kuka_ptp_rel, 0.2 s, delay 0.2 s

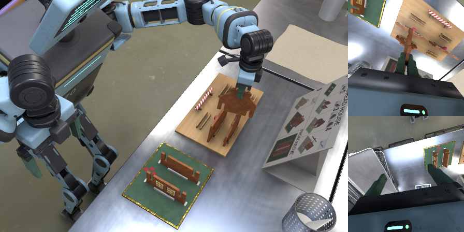R joints 169 55 -102 101 -52 115 -129, 379 -311 428, 1 0 -100, 0 100 0, 110. L joints 132 34 -93 69 101 -101 50, 602 258 251, 0 -1 -100, -25 97 0, 7. Torso joints 422. Base. Camera 767 -546 1045, -29 57 -77, 85 52 7

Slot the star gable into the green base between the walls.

R: PTP_REL {A1 0.06, A2 -0.09, A3 0.04, A4 -0.07, A5 0.05, A6 0.04, A7 0.04}
L: PTP_REL {A1 0.03, A2 -2.39, A3 0.07, A4 -0.16, A5 0.48, A6 0.33, A7 -6.06}
L: GRIP(7.7)
